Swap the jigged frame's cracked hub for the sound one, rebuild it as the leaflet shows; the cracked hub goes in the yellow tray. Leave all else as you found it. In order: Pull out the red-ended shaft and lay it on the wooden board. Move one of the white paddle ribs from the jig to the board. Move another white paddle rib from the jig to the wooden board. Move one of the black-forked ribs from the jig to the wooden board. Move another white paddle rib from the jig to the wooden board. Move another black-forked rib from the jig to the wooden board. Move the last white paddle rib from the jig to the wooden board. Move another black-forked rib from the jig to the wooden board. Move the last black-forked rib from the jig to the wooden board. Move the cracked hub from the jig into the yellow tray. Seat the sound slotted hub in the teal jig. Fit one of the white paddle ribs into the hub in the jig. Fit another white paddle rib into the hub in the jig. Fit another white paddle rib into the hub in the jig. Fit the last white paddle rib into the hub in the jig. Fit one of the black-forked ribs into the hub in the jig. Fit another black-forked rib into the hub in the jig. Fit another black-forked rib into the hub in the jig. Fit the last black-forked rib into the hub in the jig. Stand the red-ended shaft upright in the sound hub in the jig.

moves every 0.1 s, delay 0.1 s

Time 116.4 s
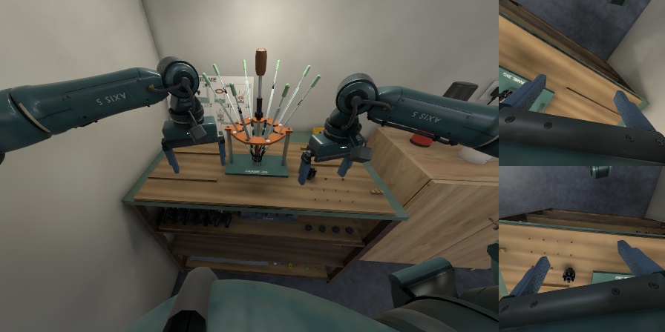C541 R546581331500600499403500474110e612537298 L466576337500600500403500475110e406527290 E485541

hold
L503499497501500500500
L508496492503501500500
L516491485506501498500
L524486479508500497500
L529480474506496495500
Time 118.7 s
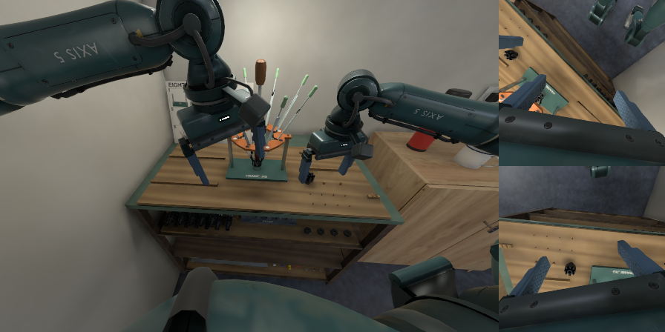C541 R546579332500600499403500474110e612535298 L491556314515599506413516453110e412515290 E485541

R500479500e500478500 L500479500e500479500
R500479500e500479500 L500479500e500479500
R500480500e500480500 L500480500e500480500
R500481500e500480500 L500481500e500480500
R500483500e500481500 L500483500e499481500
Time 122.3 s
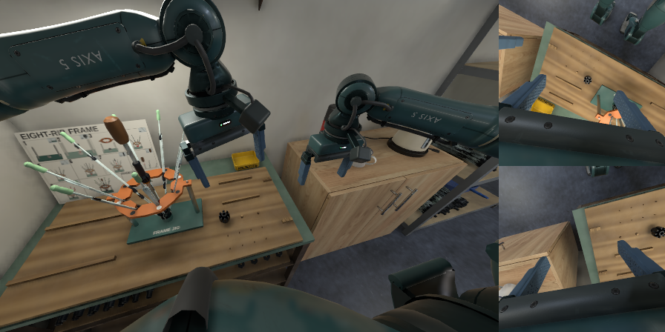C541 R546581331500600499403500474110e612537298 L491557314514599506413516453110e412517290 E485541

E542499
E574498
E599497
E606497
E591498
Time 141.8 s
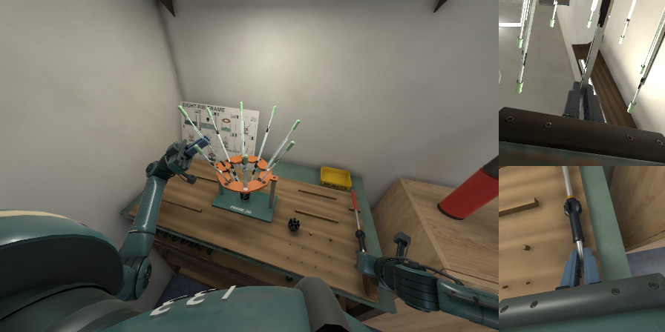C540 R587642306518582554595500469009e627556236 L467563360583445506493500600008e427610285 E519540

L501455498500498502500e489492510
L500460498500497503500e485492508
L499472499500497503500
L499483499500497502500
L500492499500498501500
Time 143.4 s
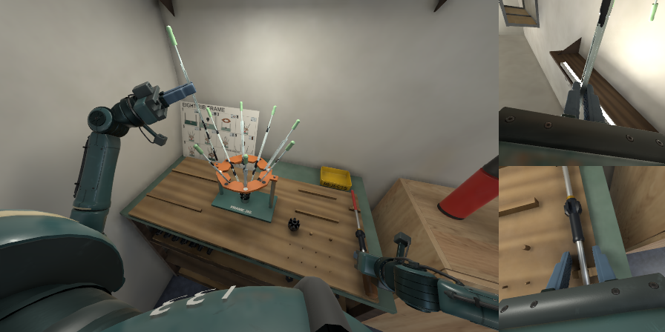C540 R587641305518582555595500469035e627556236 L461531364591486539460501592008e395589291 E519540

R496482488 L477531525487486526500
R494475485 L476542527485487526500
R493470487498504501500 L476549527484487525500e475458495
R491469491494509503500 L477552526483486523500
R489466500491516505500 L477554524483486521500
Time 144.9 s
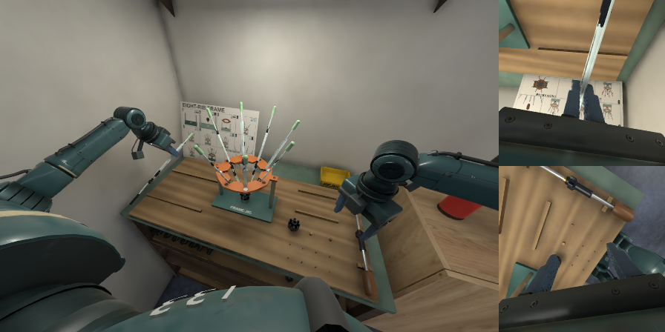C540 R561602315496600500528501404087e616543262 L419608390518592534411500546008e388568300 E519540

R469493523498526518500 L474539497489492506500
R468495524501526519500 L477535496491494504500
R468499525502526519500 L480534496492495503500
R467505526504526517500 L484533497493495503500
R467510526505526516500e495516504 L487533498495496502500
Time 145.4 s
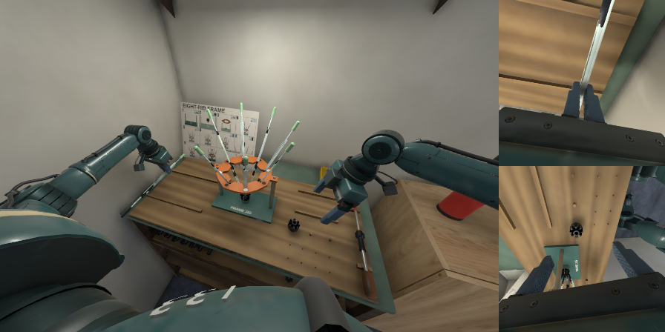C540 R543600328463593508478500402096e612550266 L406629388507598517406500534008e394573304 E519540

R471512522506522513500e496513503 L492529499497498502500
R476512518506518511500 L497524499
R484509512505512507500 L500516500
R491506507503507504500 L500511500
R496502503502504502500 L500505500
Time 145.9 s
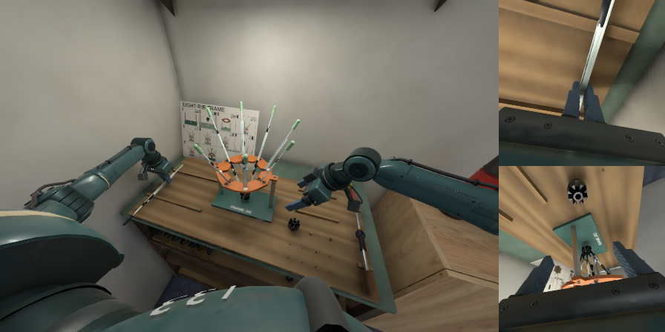C540 R530605338452582531446500416096e610555268 L404642387504599514405499532008e397576306 E519540

R499501501
R500501500
L500500500
hold
hold
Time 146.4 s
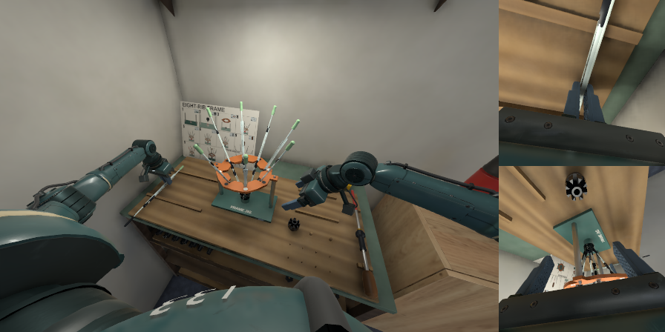C540 R530605338452582532444501417096e610556268 L404642387504599514405499532008e398576305 E519540

L500501500
L500502500
hold
hold
hold
L500500500500500500514
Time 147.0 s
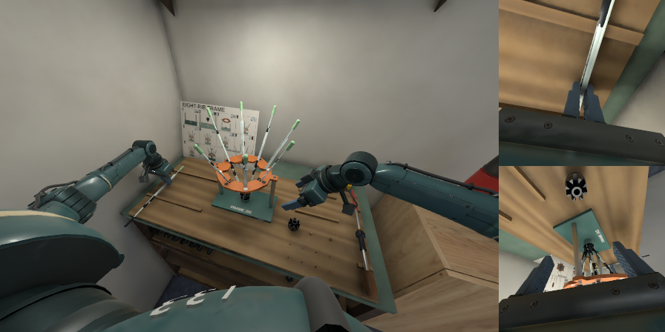C540 R530605338452582532444501417096e610556268 L404643387504599514405499532008e398576306 E519540

L500499500
hold
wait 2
L500499500
L500494499
L501488498
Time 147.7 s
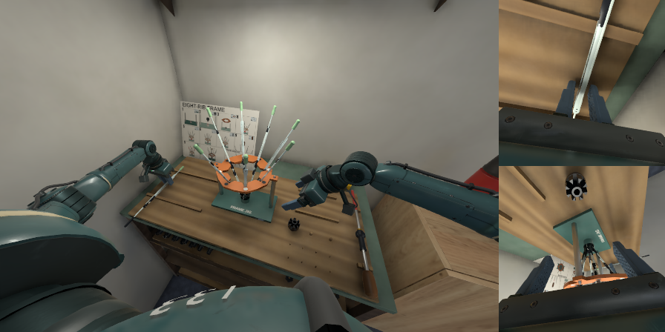C540 R530605338452582532444501417096e610556268 L404642387504599514405499532022e397576305 E519540

L504481495502497499500
L509475492505494498500
L520478488509488498500
L531485485513482497500e476491475
L539491481516477498500
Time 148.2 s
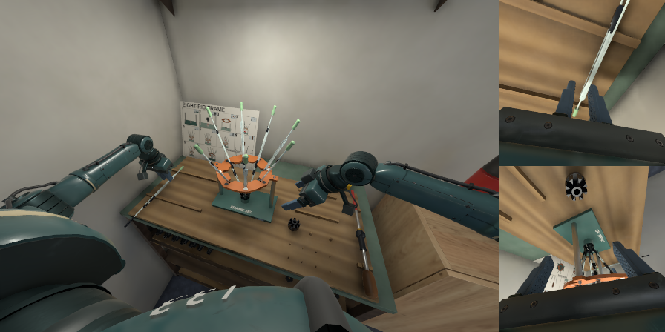C540 R530605338452582532444501417096e610555268 L410632383503597525402498518022e387572296 E519540

L542493478518476499500
L543492474520478500500
L541489471522481501514
L539486467523486503500
L536483465524491504500
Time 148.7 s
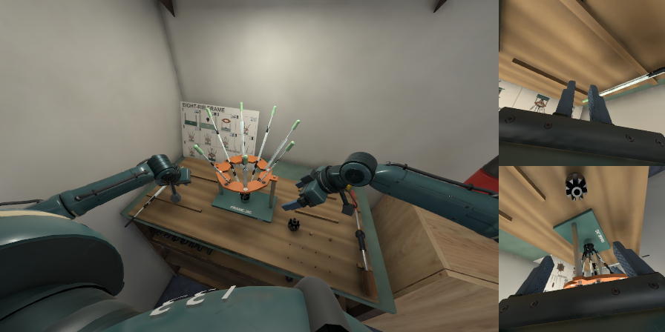C540 R530606338452582532444501417096e610556268 L434625367484578561403498477033e384577287 E519540

L532480463524496505500
L530478461523499506500
L530477461524501507500
L532476463525502507500e518529488
L535474465527503507500e523530490
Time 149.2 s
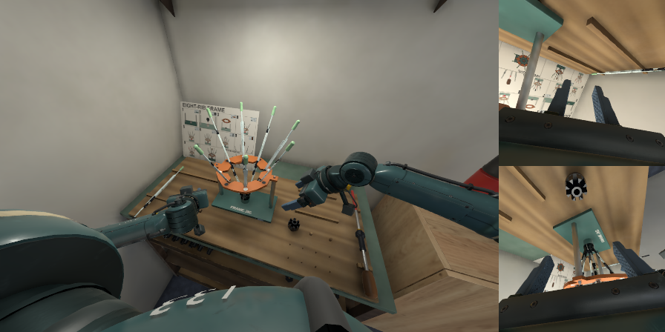C540 R530606338452582532444501417096e610556268 L449614348477545586403500474036e391591279 E519540

L538473469530504508500e528531490
L542474473531505508500e531530492
L544474477532505508500e532525497
L545475481532505507500e533520503
L546476484532506506500e533516508
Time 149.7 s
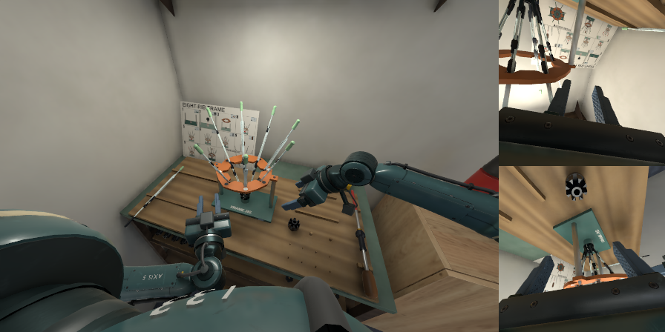C540 R530606338453582532444501417096e610556268 L473598332483484597401500483036e407605277 E519540

L546476486532506505500e533513513
L544476488531506505500
L537477493526505504500
L527480499520504502500
L514484504511502501500
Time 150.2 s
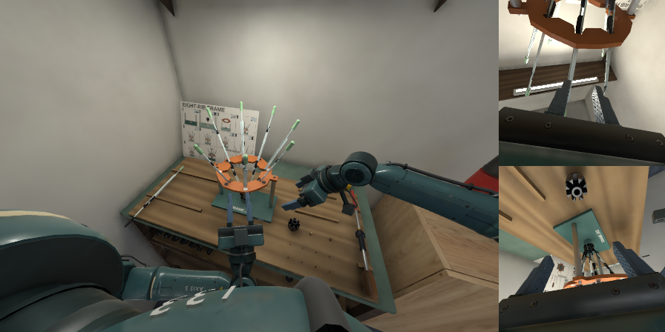C540 R530606338453582532444501417096e610556268 L493586327494440579400500492036e423609284 E519540

L504489508
L500494506
hold
hold
L499497503
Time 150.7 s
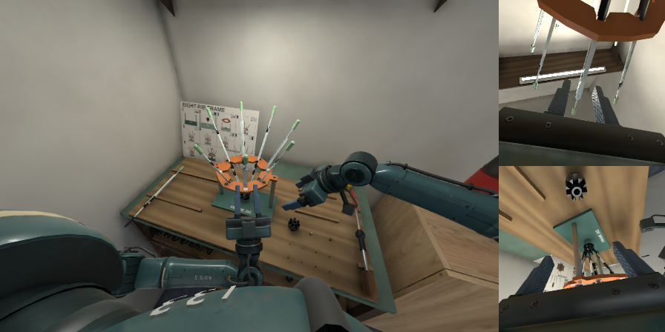C540 R530606338452582532444501417096e610556268 L495582329495435576400500493036e423609286 E519540

L499494507
L499490511501500500500
L499488512
L499490509
L499494505500500500464
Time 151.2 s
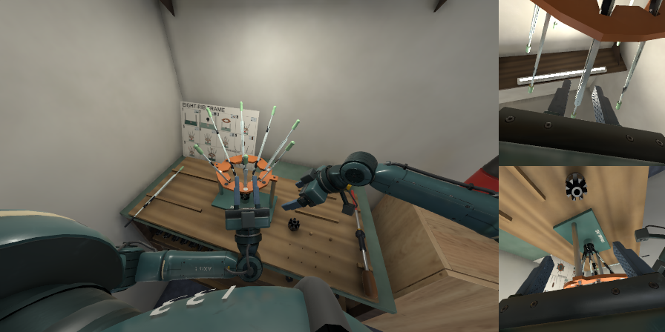C540 R530606338452582532444501417096e610556268 L495578334495434575400500493036e423607289 E519540

L499496503
hold
hold
hold
hold
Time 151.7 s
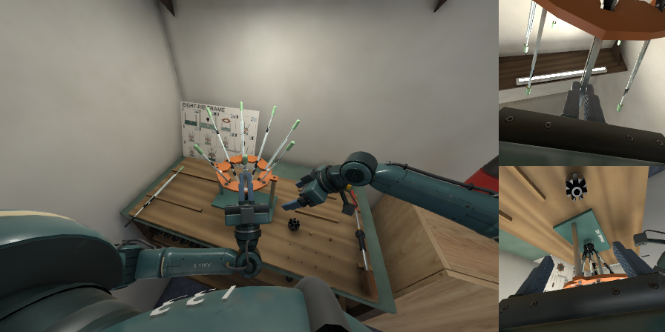C540 R530606338452582532444501417096e610556268 L495577335495434575400500493008e422607289 E519540

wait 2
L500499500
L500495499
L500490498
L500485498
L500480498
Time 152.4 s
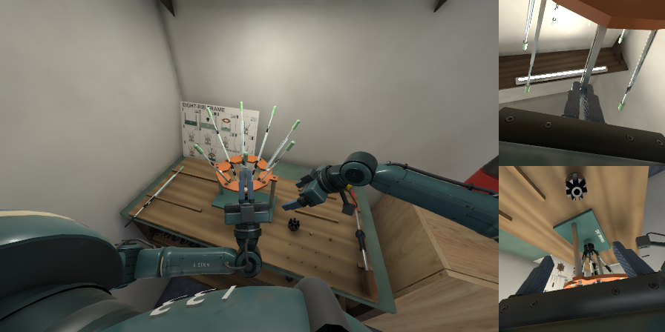C540 R530606338452582532444501417096e610556268 L495571334495434575400500493008e422607290 E519540

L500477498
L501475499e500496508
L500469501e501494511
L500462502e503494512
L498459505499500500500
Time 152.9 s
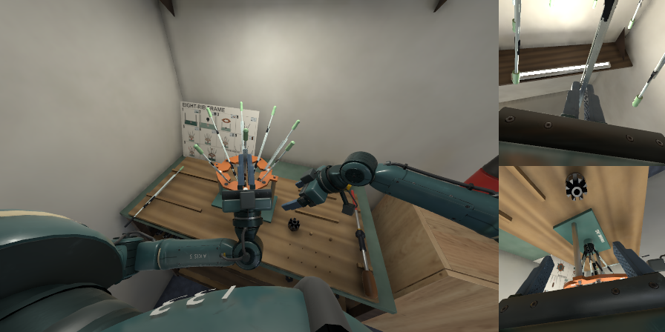C540 R530606338452582532444501417096e610556268 L494557334495434575400500493009e423604294 E519540

L497459508497500500500
L494464510496500500500
L493471511495500499500
L494480510495499499500
L496488507497499500500
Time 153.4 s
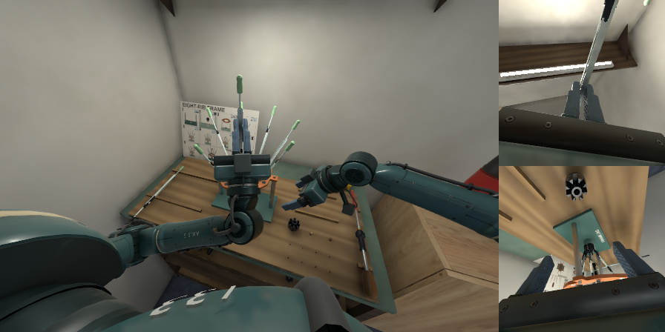C540 R530606338452582532444501417096e610556268 L492539340494441580400500492008e426602299 E519540

hold
L499499501
hold
L500500500499500500500
hold
hold
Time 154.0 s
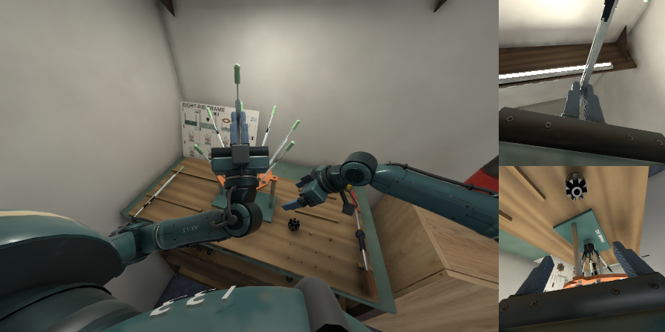C540 R530606338452582532444501417096e610556268 L491538341494442581400500492008e427602300 E519540

L498496503499500499500
L495491507497499499500e502495507
L490483515493499499500e505492512
L485476523489498499500e508489516
L479472532485498499500e510485520
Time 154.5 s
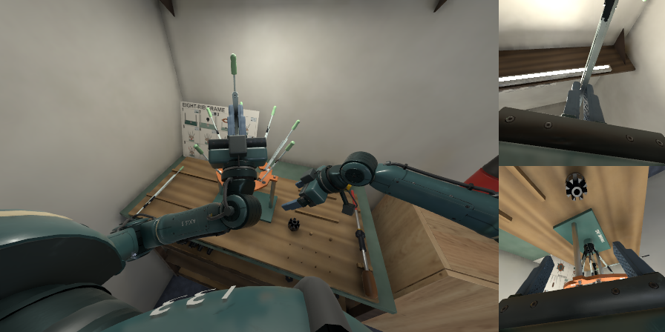C540 R530606338452582532444501417096e610556268 L488533346492449585400500491008e429598305 E519540

L474473538482497498500e510481523
L468478541479498497500e507478522
L464486543477499497500e501478520
L460497542476501497500e493481514
L459508540475503498500e486485508
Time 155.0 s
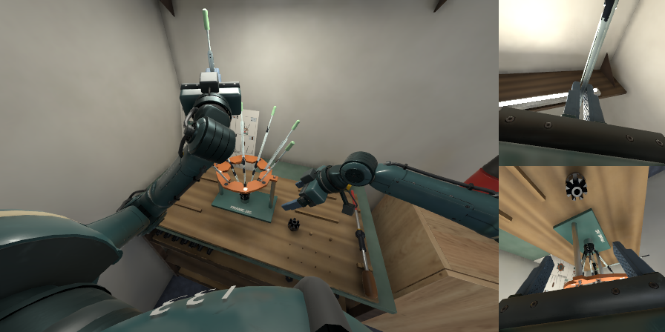C540 R530606338452582532444501417096e610556268 L472522367488484598401500488008e430588315 E519540

L460521536474506498500e480491501
R500500500 L462533531475508498500
L467544525476510499500
L473551520476511500500
L477555515477511501500
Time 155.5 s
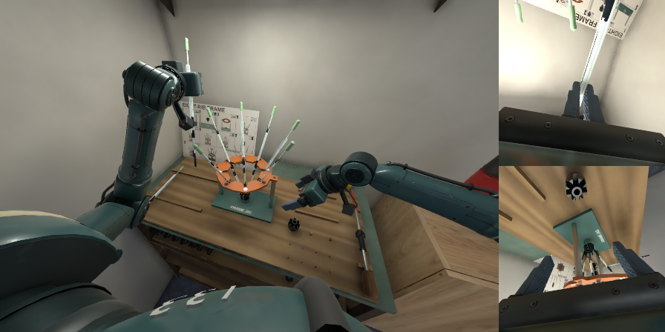C540 R530606338452582532444501417096e610556268 L452538384502530595400500502008e418587311 E519540

L479557512479510502500
L480558509480509503500
L481558507481507503500
L481558505481506504500
L481558504482505504500
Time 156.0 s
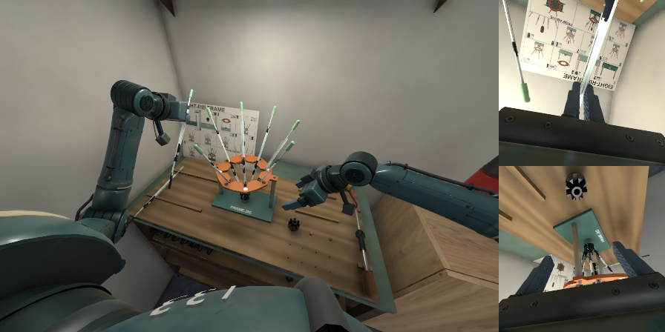C540 R530606338452582532444501417096e610556268 L441570390515564575402500519008e410591303 E519540

L480557502483504504500
L479557500484504504500
L479557499484503504500
L479556498485503504500
L480556496486503505500
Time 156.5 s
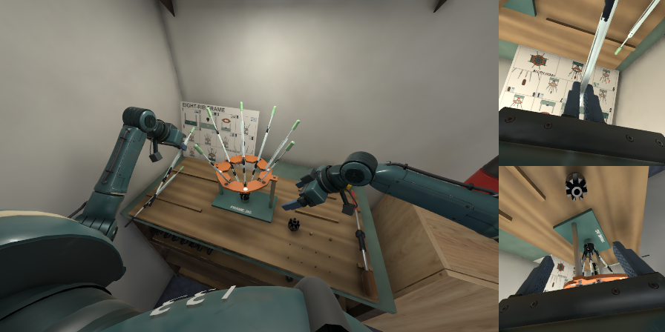C540 R530606338452582532444501417096e610556268 L430601390515585550404501527008e406592299 E519540

L481554494487502505500
L483547494489502504500
L486542495491502503500
L490538496494501502500
L493536496495501502500
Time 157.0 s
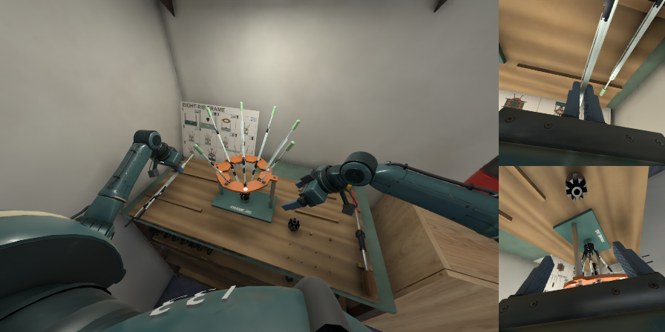C540 R530606338452582532444501417096e610556268 L421628387511595531405500532008e406593297 E519540

L495532498
L498527500
L500519500
L501512500
L500505500
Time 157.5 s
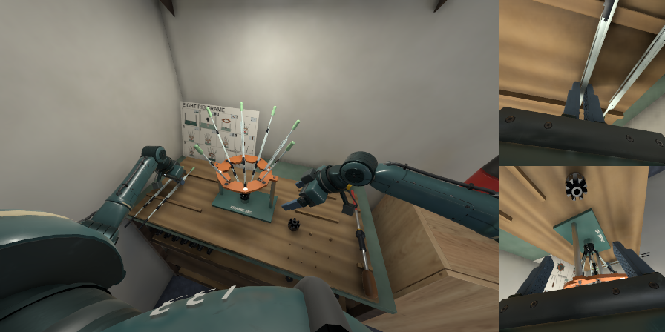C540 R530606338452582532444501417096e610556268 L419642386510596527405500532008e408595297 E519540

hold
hold
L500501500501499500514
hold
hold
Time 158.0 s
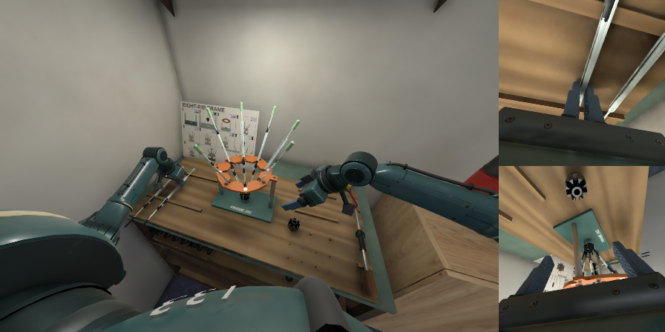C540 R530606338452582532444501417096e610556268 L419643386509596527405500532017e408595297 E519540

hold
hold
L500498500
L499494499
L499488496
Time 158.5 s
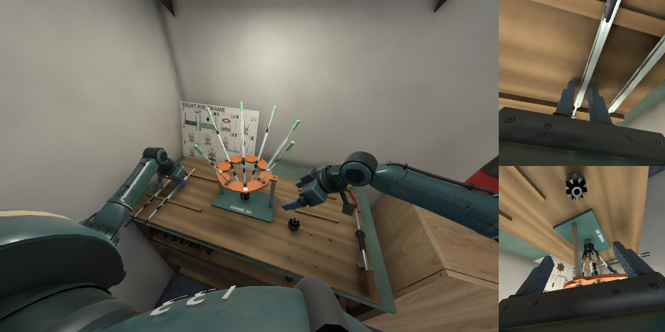C540 R530606338452582532444501417096e610556268 L419642385509596528405500532022e408595296 E519540

L501479490502497499500
L505474484504493498500e494508484
L512476478507486498500
L518480473510479498500
L522483468512474499500
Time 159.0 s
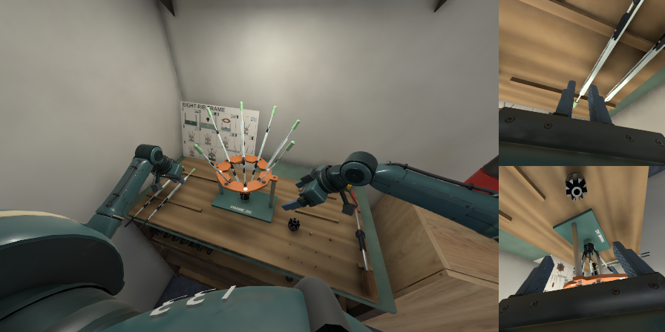C540 R530605338452582532444501417096e610556268 L424629374502591541400499507022e405601285 E519540

L525484465514472499500
L527483463517472501500
L529481463519474503514
L532478463520478505500
L534475463521483507500
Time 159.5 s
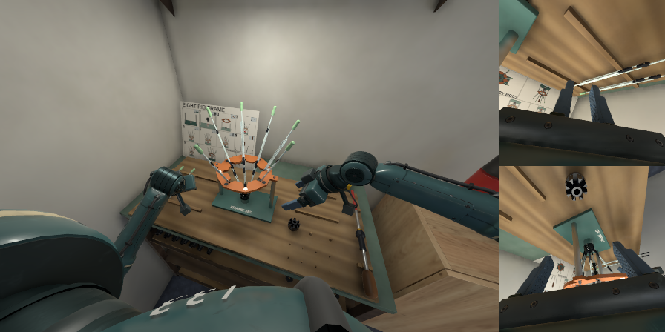C540 R530605338452582532444501417096e610556268 L440618354473571565408500461036e417613265 E519540

L536473465521489509500
L537471467522493511500
L539469469523497512500e514505486
L540469470523501512500e509503491
L539469473524505512500e501500493
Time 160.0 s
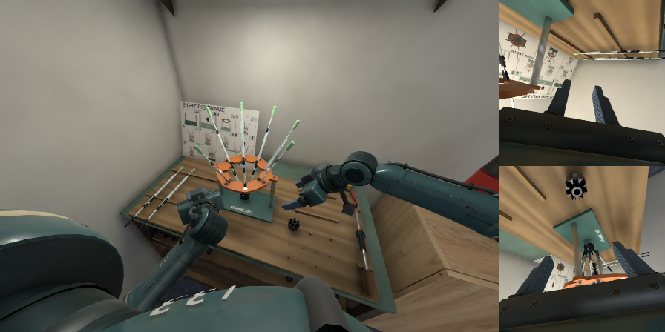C540 R530605338452582532444501417096e610556268 L458603338457537583411500454036e426616256 E519540

L537469475527509513500e491497496
L532473481528514512500e476493501
L525480488527518510500e464489508
L518486494526522508500
L512491499524524505500
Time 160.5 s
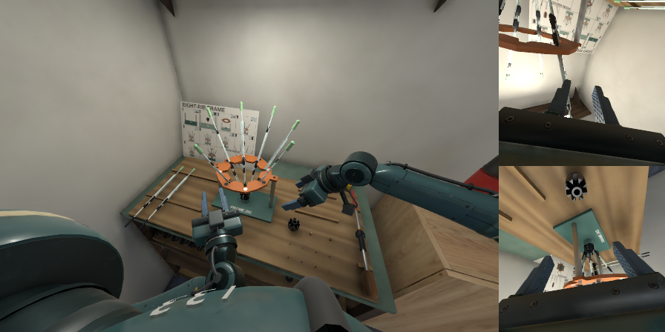C540 R530605338452582532444501417096e610556268 L473589329485480597401501485036e412611258 E519540

L506495503523525503500
L501498506522526501500
L497500508520527498500
L494501509519527496500
L493501509519527494500
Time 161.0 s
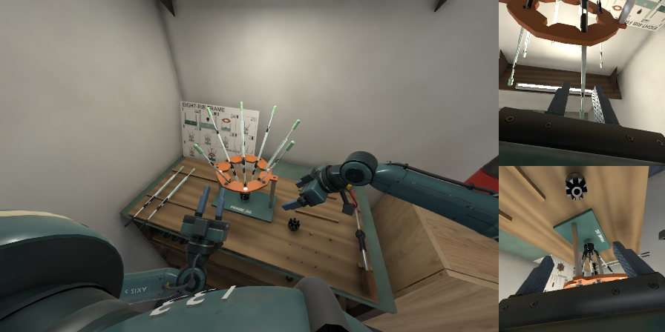C540 R530605338452582532444501417096e610555268 L473588333525446580404500530036e390594272 E519540

L493500509518527492500
L494497510516525490500
L496494510513522491500
L500491509507514494500
L503491507
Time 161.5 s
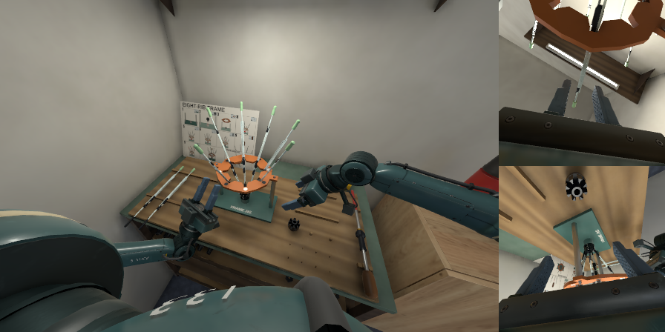C540 R530605338453582532444501417096e610555268 L471586337542423548425500566036e390589282 E519540

L503494504
hold
hold
hold
L502496501
L504492503
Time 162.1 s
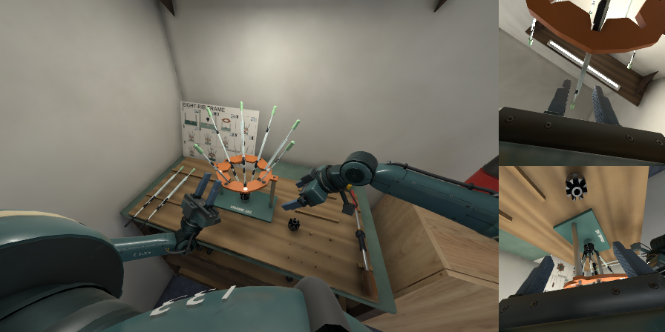C540 R530605338452582532444501417096e610556268 L472584338542423548425500566036e390588283 E519540

L507488506
L508486507
L506488505
L503492503500499500464
L502496501
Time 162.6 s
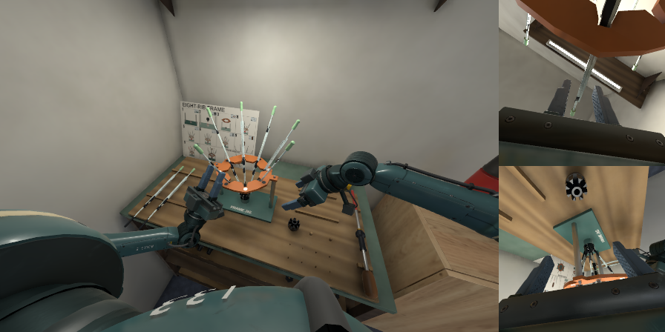C540 R530605338452582532444501417096e610556268 L475578341542423549424500565031e391588285 E519540

hold
hold
L500500500
hold
hold
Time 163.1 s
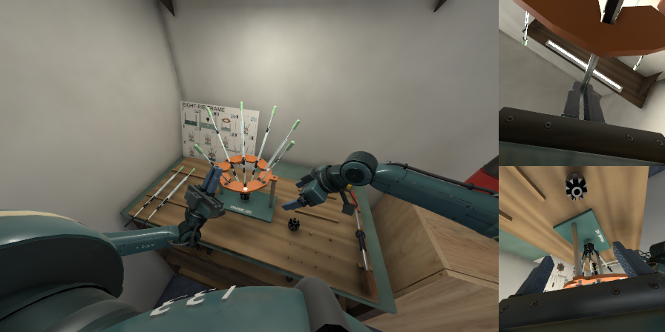C540 R530605338452582532444501417096e610556268 L475577341542423549424500565008e391588285 E519540

hold
L500499500
L499496499
L499491499
L499485498
L499480498
L499478499
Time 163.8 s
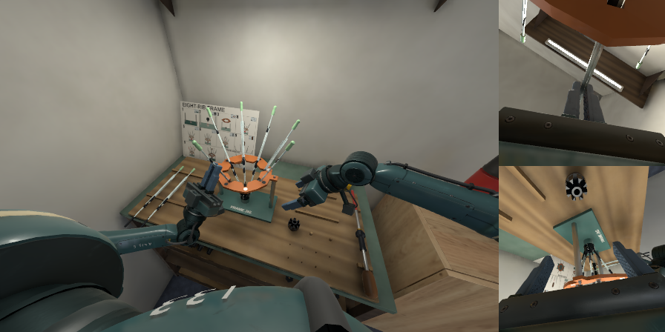C540 R530605338452582532444501417096e610556268 L475572341542423549424500565008e388585285 E519540

L499476500
L501470500501501500500
L501464501
L501460503499500501500
L500459504
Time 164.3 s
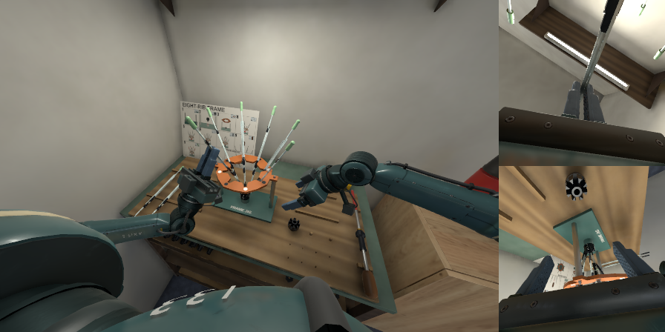C540 R530605338452582532444501417096e610556268 L475554342542424549424500566008e384577287 E519540

L499463506497500502500
L498470508496500503500
L497479507497500503500
L498488505498500502500
L499494503
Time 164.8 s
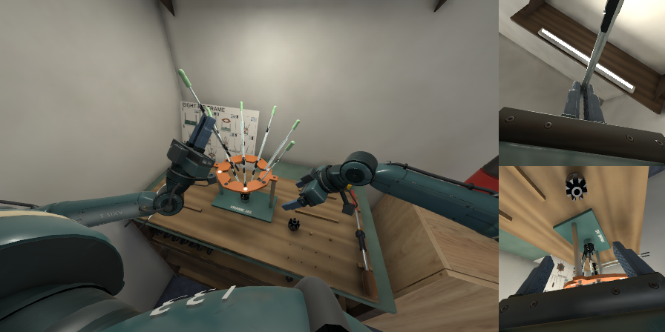C540 R530605338452582532444501417096e610556268 L474540345545428552424500566008e380568288 E519540

hold
hold
hold
L499497503498499501500
L497492507496499503500
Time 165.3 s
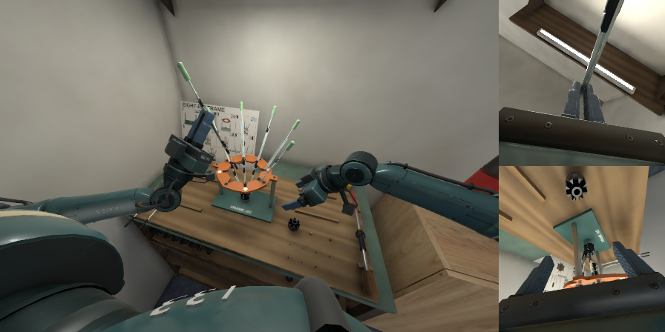C540 R530605338452582532444501417096e610555268 L474538346546429554424500565008e380567288 E519540

L495484513494499506500
L492480520491499508500
L488483530485496512500
L485492536480492515500
L482510537478487515500
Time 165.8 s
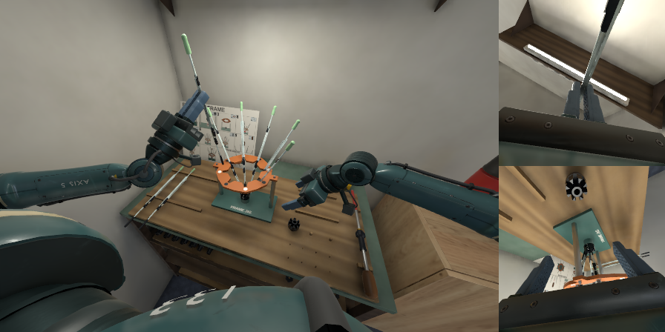C540 R530605338452582532444501417096e610556268 L469531359553452570420500560008e374546286 E519540

L479527536478483514500
L476540532478482512500
L473547528479482509500
L472551526480484508500
L472551524479486507500
